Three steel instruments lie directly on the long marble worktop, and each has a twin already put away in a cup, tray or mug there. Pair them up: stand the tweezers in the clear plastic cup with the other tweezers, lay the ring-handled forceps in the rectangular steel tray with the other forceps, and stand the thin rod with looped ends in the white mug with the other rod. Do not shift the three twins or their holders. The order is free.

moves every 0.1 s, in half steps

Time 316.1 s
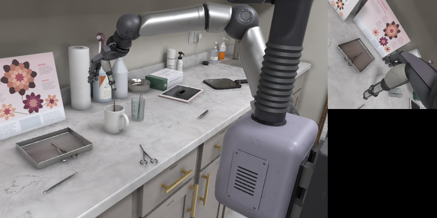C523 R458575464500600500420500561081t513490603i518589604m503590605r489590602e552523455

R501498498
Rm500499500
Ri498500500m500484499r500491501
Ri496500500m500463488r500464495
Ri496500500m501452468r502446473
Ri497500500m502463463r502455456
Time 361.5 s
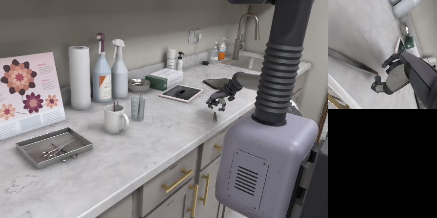C523 R569637578509599515416500554015t514520591i514559592m506537562r491534555e599580489

hold
R499510497
R501522498
R501528498
R499528497
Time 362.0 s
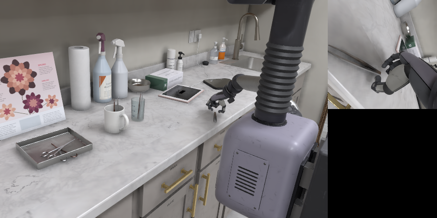C523 R570640578509599515416500554015t514520591i514559592m506537562r491534555e598581490

R498522495
R499518496
hold
hold
hold
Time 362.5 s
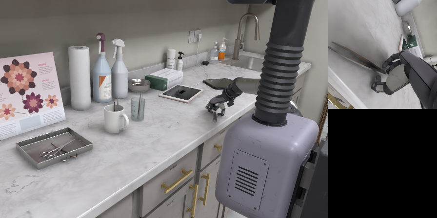C523 R569643578509598515416499554015t514521591i514559591m506537562r491534555e597582490

Rt500499500
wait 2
Rt501505500i500496501
hold
Ri500496501
Ri500496501
Ri501496501
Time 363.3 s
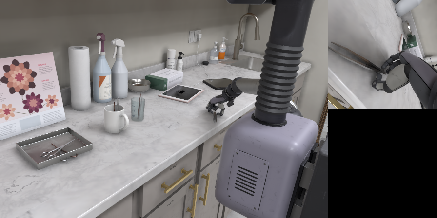C523 R569643578509599515416499554009t515525590i515555591m506537562r491534555e597582490

Rt500498501i501496501
Rt499496500i500496501
Ri500496501
Ri500496501
Ri500496501
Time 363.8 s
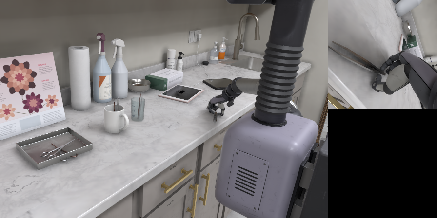C523 R569643578509599515416499554008t514522590i515548591m506537562r491534555e597582490

Ri500496501
Ri500496501
Ri500496500
Rt500504499i500499499
Rt501508498i501497498m500500497r500500498
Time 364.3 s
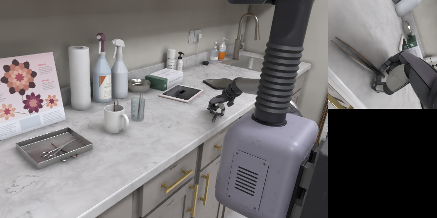C523 R569643578509599515416499554006t514522590i516544591m506537562r491534555e597582490

Rt501510497i501494496
Rr500500497
Rt501508497i502491496m500500497
Rr500500498
Rm500500497r500500498
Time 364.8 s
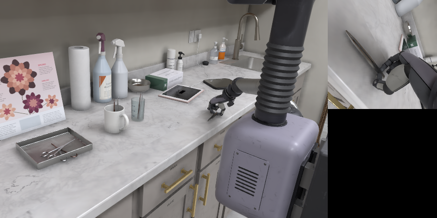C523 R569643578509599515416499554003t515526590i516545591m506537558r491534552e597582490

Rm500500497r500500498
hold
R499504497m500500498r500500498
R487502493m500500498r500501498
R477498487
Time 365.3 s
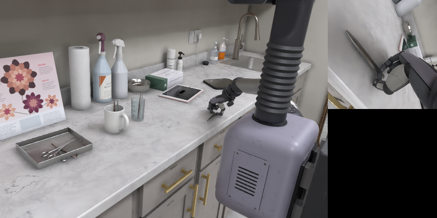C523 R569643578509598515416499554003t515526590i516544591m506537554r491534549e597582490

R461496473
R450496461t500508496m500501499r500501499
R438496448e544492484
R431494437t500507497r500501499e542500483
R425494431t500506497i502493496r500501499
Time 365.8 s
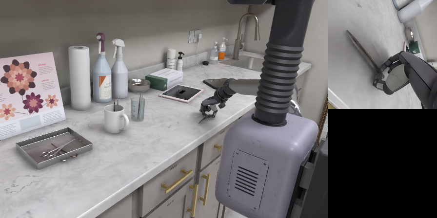C523 R558643569509598515416500554003t515526591i516544592m506538553r491536548e604580487

R424494428i502491494
R426496427t499508496
R428498428t500508496
R435500432i501491494
R443500439
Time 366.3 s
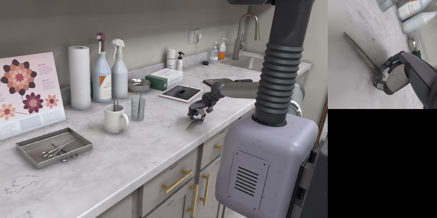C523 R543643554509598515416500554002t514526590i516544592m506538553r491536547e609580485

R454500452
R465500462
R479500476t501505497i502492494
Rt500502499i501494497
Rt500501499i501495497
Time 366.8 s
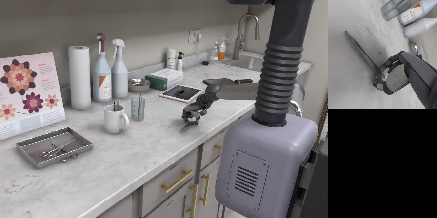C523 R537643548509598515416500554003t514526590i516544592m506538553r491536547e609580485

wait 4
R498500499
hold
hold
hold
Ri501496498m500500501
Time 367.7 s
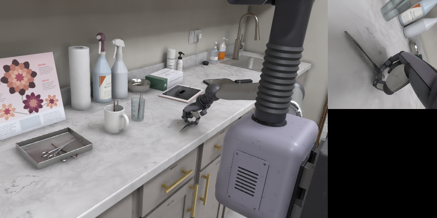C523 R537643548509599515416500554003t514526590i516544592m506538553r491536547e609580485

Rt500501500i500499500m500500501
Rt500499500i500501500m500500499
Rt500498500i500502500m500500499
Rt500496501i500503500
Rt499495501i499504500
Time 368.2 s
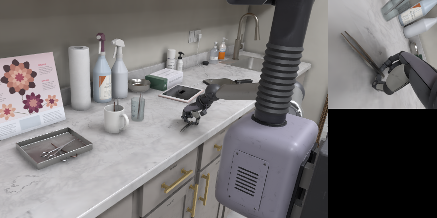C523 R537643548509599515416500554007t514523591i516546591m506538552r491536547e609580485

Rt499492501i498513500m500499504r500499504
Rm500499505r500498505
Rt500494500i499507500r500498506
Rt500497499m499500505r500499504
Rm499500505r500500503
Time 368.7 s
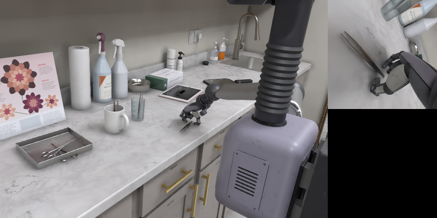C523 R537643548509599515416500554019t514515591i514557591m505537559r492534553e609580485

Rt500504499m500500505r500500502
Rr500500502
Rt501505500
Ri500499500
Rt501503499i501495498m500500499r500500499
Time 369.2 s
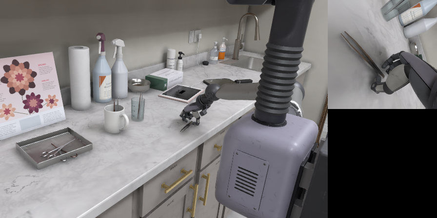C523 R537643548509599515416500554014t514520590i514557591m506537562r491534556e609580485

Rt500507498i501492497m500500497r500500497
Rt500508497i501491496
Rt500500501i499504502m500500501r500500501
R498496499497500503500
R498494499492500506500i499507503
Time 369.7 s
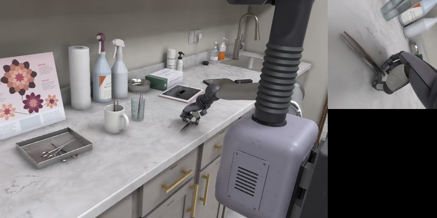C523 R537643548508599514416500554010t514524590i514556591m506537562r492534555e609580485

R500494500483500511500
R501494498475500517500
R503492499467500520500
R502490501462500524500
R504492501459500526500
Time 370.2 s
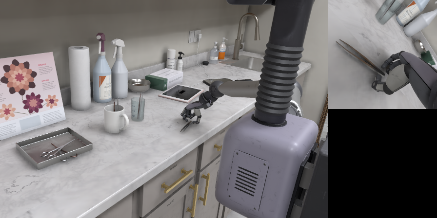C523 R537642548498600496416500554012t514522590i514557592m506537562r491534555e607580486

R506496502458500528500
R504502499458500529500
R504504499458502529500
R501506498461502526500
R500506500466502524500
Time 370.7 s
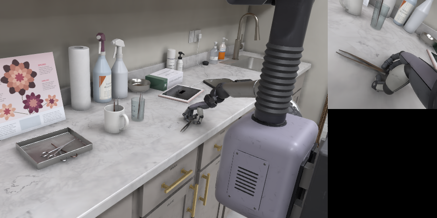C523 R538643548477590464416501555012t514522590i514557592m506537562r491534555e600580489

R498504499474500518500
R499504497482500515500
R499504497
hold
hold
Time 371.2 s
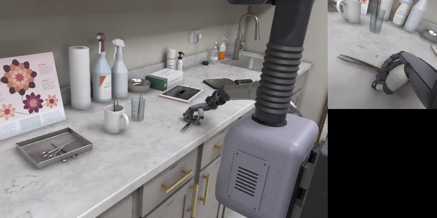C523 R537643547470584455416499555012t515523590i515557591m506537562r491534555e595583491

hold
Rt500504500i500496500
Ri500495500
Rt500504500
Ri500495500
Ri500496500
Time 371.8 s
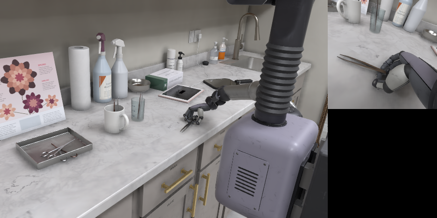C523 R537643547470584455416499555006t515526590i515552591m506537562r491534555e594583491

Rt499502500i500496500
Ri500496500
Rt499503500i500496500
Rt499500499i500498499
Rt500505497i501495497m500500498r500500498
Rt501510495i502491494m500500497
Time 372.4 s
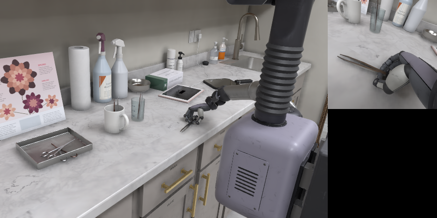C523 R537643547470584455416499555002t515527590i515547591m506537562r491534555e595583491

Rr500500497
Rt501511495i502490494m500500497
Rt501511495m500500497r500500498
Ri502489494r500500498
Rm500500497r500500498
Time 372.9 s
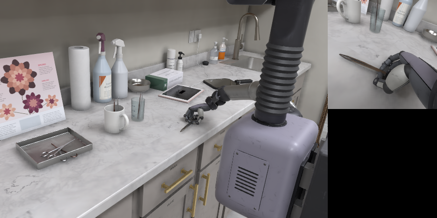C523 R537643547470584455416499555001t516529589i516547591m506537557r491534551e595583491

hold
Rm500500498r500500498
Rm500500498r500501498
R499500497
R499494497
R499484497m500501498r500501498
R499474497t501509496i502491495
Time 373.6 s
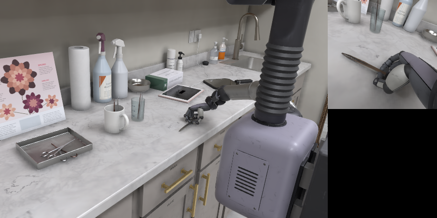C523 R537643547470584455416500555001t515528590i515547591m506537553r491535548e595583491

R497464497503500499500t500506498i501494497
R494456498509496499500t500505498i501495498r500501499
R488448498517490500500
R485440499527482501500
R479432499535478502500
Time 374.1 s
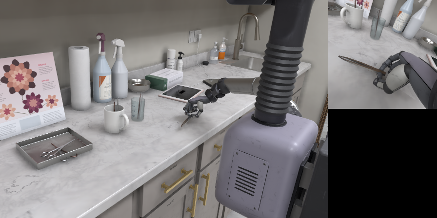C523 R536635548472587459415497552002t515528590i516547592m506538552r491537546e598579490

R472426501542474502500
R464422500542474500500
R457418502544474501500
R450416503542474500500e491484501
R446416504542474502500
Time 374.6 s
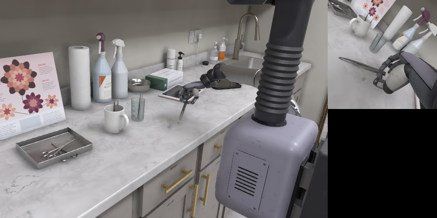C523 R529618549476596484406482530002t515528590i516547592m506538552r491537546e600575489

R441418504542474502500
R437420503544474503500
R435422504544474501500
R433426504544474501500
R430428505542474500500
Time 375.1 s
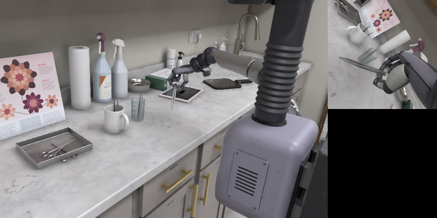C523 R516602552476597510403475504002t515528590i516547592m506538552r491537546e593570490

R426432505542474502500
R423434507542474502500
R421438506544474503500t501505498i500494497
R420442505544474501500t501506497i501493496
R420446505544474501500t501508496i501492495
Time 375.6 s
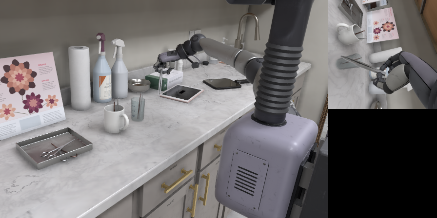C523 R500588554470589534405477478002t515528590i515547592m506538552r491537546e581565491

R421454506544474501500t501507497i501494496
R424462505544474503500t501508496i502493495
R428474504542474502500t501507497i501494496
R435488504542476502500t501508497i502493496
R446504502538478501500t501507497i501494496
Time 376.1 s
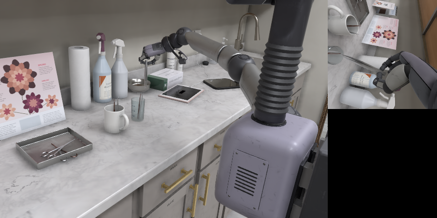C523 R484581556461576553412486455002t516528590i516547591m506538552r491537546e566563490

R461520501532482501500t500505498i500495498
R479524499521488501500
R492516499i500495497
Ri501495497
hold
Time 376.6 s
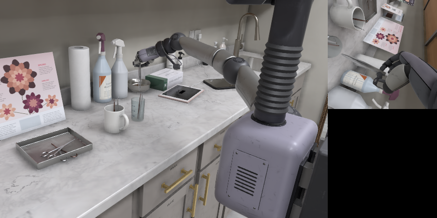C523 R478584557456567560416493446002t516528590i515547592m506538552r491537546e563566490

hold
hold
hold
R501496496
R502496494
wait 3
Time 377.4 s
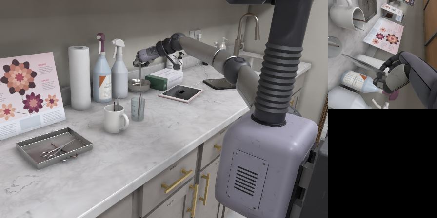C523 R478584557456567560416493446002t516528590i515547592m506538552r491537546e564566490

hold
R499514497502496501500
R499532497503494503500
R499552497504490508500
R499564496505488510500
R502578494505488510500
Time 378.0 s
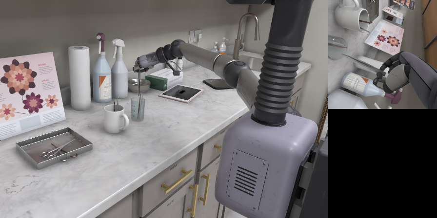C523 R478592557451564559419491442002t516528590i515547592m506538552r491537546e566570491

R500586494504490508500
R500588494
R500582494501496503500
R500570494
R501558496
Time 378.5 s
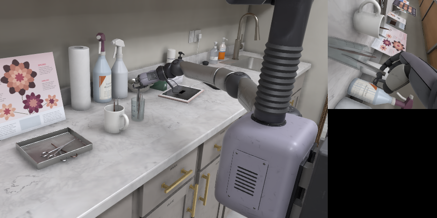C523 R478609556446562557422489438002t516528590i515547592m506538552r491537546e568579492

R501544496
R499530496
R499518496
hold
hold
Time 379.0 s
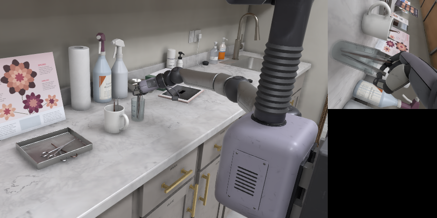C523 R478616556446561557422489438002t515528590i515547592m506538552r491537546e568582492

Rt501506497i501494496
Rt501507497i501493496
Rt502508496i502492495
Rt501504498i501496498
Rt500500501i500500501
Rt500498500i500502500
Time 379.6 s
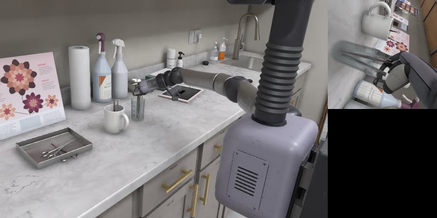C523 R478616556446561557422489438002t515528590i516548592m506538552r491537546e568582492

Rt500497500i499503500
Rt500496500i499504499
Rt500496501i499504500
Rt499498500i499504500m500499503r500499502
Rm500499505r500499504
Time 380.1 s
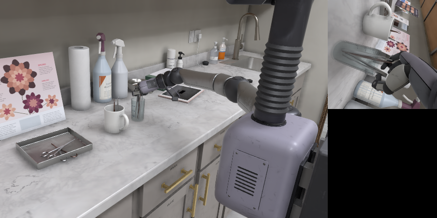C523 R478616556446562557422489438009t515524591i515553592m506538554r491536547e568582492

R505486493r500499504e511500500
R511470487i500501500m500500505r500499504e528492504
R522448474m499500505r500499504
R531424460r500499504
R542408449m500500503r500499503
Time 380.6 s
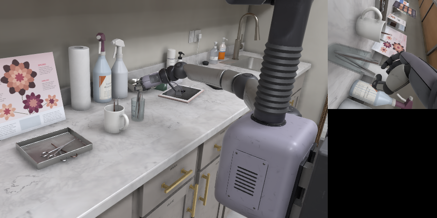C523 R481607552446561557422489438010t514524590i515555592m505537561r492534554e575579493

R547396438r500499502
R550400437
R544412441
R533436456
R518464474
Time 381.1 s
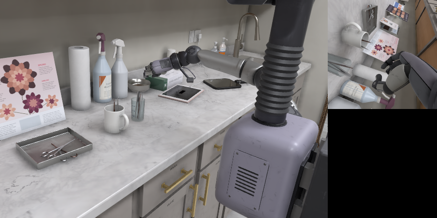C523 R490590542446561557422489438010t514524590i515555592m506537562r492534555e591571491

R507484487
hold
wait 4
R498498499
hold
hold
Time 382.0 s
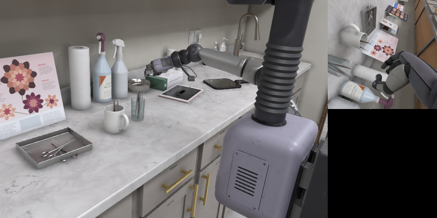C523 R491589541446562557422489438010t514524590i515555592m506537562r492534555e592571491

hold
hold
hold
hold
hold
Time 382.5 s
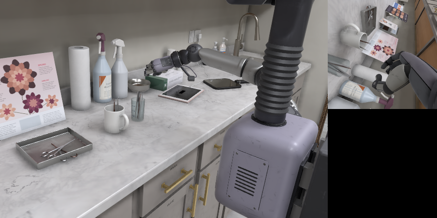C523 R491589541446562557422489438010t514524590i515555592m506537562r492534555e592571491

hold
hold
hold
hold
hold
